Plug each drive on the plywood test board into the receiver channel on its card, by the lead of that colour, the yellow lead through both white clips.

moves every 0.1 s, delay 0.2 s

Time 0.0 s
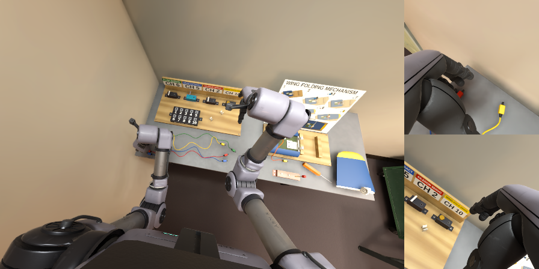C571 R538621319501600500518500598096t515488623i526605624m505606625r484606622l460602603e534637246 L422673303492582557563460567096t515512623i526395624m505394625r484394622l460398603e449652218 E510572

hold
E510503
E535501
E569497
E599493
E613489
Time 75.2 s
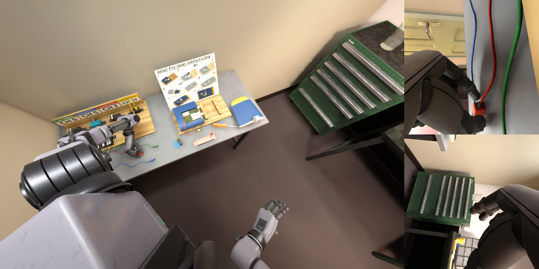C568 R583667223586551497514483597096t515488623i526605624m505606625r484606622l460602603e504634127 L403714303561567457548512587008t515469625i522435626m505457574r489460566l473463559e387623291 E546569

Lt500495500i499509499
Lt500495500i499508499
Lt500495500i499509499
Lt500497499i499508498
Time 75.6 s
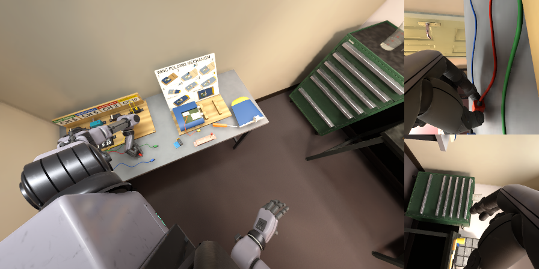C568 R583667223586551497514483597096t515488623i526605624m505606625r484606622l460602603e504634127 L403714303561567457548512587001t515464625i522439627m505457574r489460566l473463559e387623291 E546569

Lt502491496i499514494m500500498r500500498l500500498
Lt502485494i498520491m500500497r500500497
Lt503483493i499520491m500500497l500500497
Lm500500497r500500497
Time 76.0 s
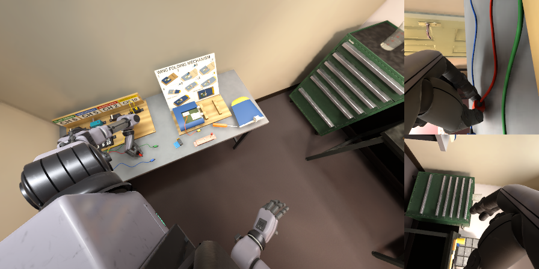C568 R583667223586551497514483597096t515488623i526605624m505606625r484606622l460602603e504634127 L403714303561567457548512587000t514463624i521442626m505456572r489460565l473463558e387623291 E546569

Lm500500497r500500497l500500498
Lm500500497l500500498
Lm500500497r500500497l500500498
hold
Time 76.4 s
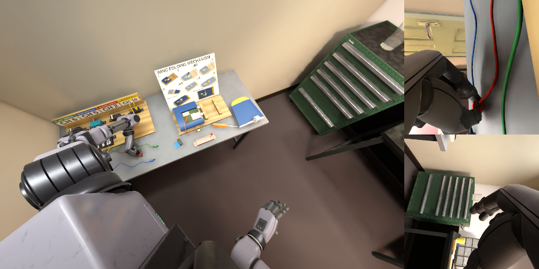C568 R583667223586551497514483597096t515488623i526605624m505606625r484606622l460602603e504634127 L403714303561567457548512587000t513462624i521442626m505456569r489460561l473463556e387623291 E546569

L501497501t505484494m500500497r500499497l500499498
L501492501
L500483501t505487496i498516494m500500497r500499498l500499498
L499476500t505492498i499511496m500499498r500499498l500499498
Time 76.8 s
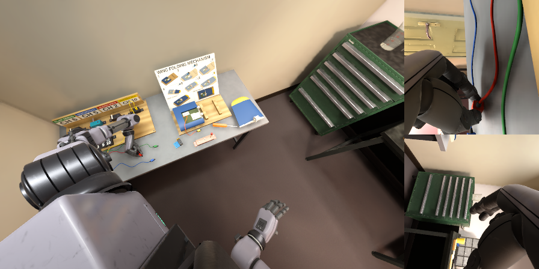C568 R583667223586551497514483597096t515488623i526605624m505606625r484606622l460602603e504634127 L404713304561567458548511587000t513462624i521443626m505456565r488459558l473462553e385621291 E546569

L499471500i499510496
L500472500t505489497i499512496m500499499r500499499l500499499
L500479500t504487496i499513495l500499499
L500486500t503485495i499515494r500499500
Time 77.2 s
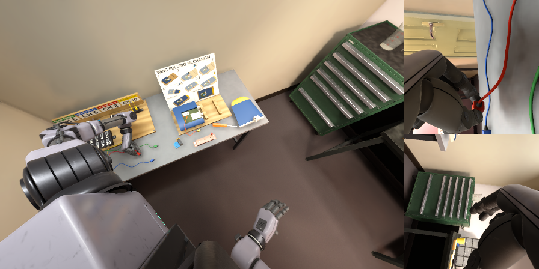C568 R583667223586551497514483597096t515488623i526605624m505606625r484606622l460602603e504634127 L403704303561567458548511587000t515463624i521443626m505456563r488458556l472461551e377608295 E546569

L500493500t503487496i499514495
Lt502491497i499509497
Lt503491497
Ll500500501
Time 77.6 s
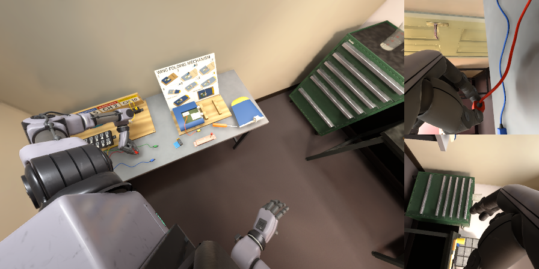C568 R583667223586551497514483597096t515488623i526605624m505606625r484606622l460602603e504634127 L403698304561567458548511587000t514463624i521442626m505455563r488457556l472460551e376603298 E546569

Lm500500501
hold
hold
L500500501
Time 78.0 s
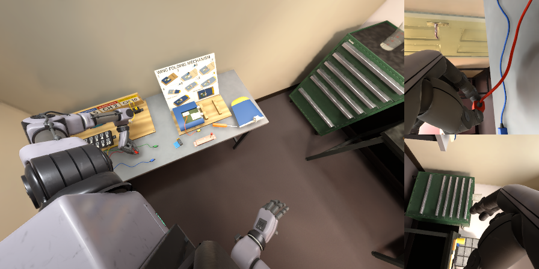C568 R583667223586551497514483597096t515488623i526605624m505606625r484606622l460602603e504634127 L403698304561567458548511587000t515463624i521442626m505455564r488457556l472460552e376603298 E546569

hold
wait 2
B500504503
B499514512
B497529526
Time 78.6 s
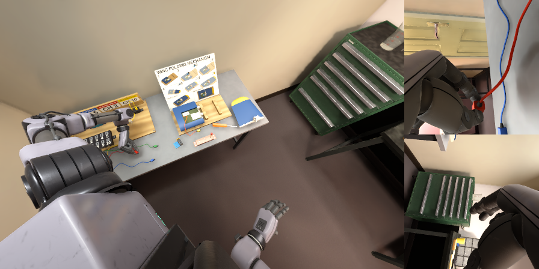C568 R583667223586551497514483597096t515488623i526605624m505606625r484606622l460602603e504634127 L403698304561567458548511587000t515463624i521442626m505455564r488457556l472460552e375603298 E546569

B496543539
B495554548
B493561555
B492563557
